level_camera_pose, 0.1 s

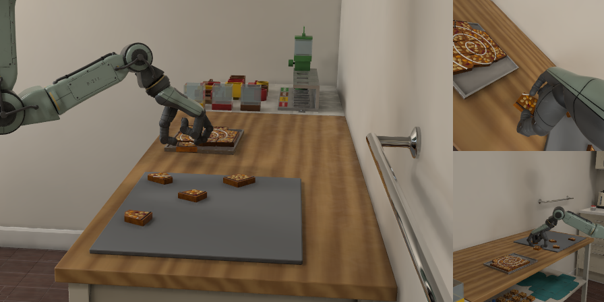R -98 466 1748, 0 100 -1, 99 0 13, 26, tips 22 26 129, 22 86 131, 8 54 76, -13 51 68. Base. Camera 513, 0 26 96, 100 -1 0
R476617687500600499599500513026t500500500i500500500m500500500r500500500 B500500500

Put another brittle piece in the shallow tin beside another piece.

R474616700500600500600500508010t500506498i501493498m500499500
